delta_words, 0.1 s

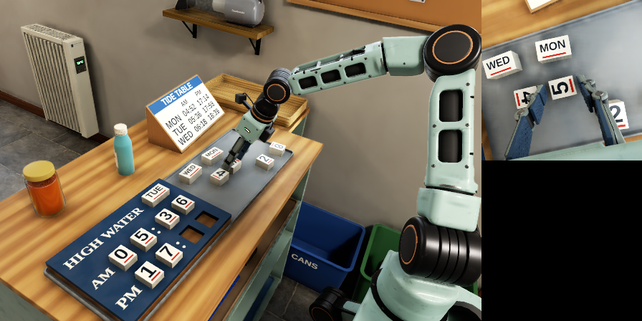R 35 590 825, -31 93 19, 53 0 85, 58. Base. Camera 638, 5 58 81, 100 -9 0

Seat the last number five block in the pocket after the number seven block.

R down 2 tipaway 0 close 17 B500500500
